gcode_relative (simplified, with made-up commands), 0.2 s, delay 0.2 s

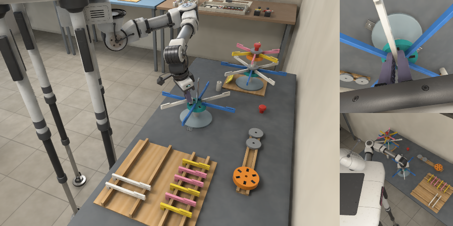R 497 -315 923, 29 4 -96, -12 99 0, 7. Base. Camera 187 -1162 1538, 21 76 -61, 96 -27 -1

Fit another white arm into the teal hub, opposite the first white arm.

G91 G1 X0.6 Y-0.1 Z-7.0 A0.0 B0.0 C-0.2 S0.0
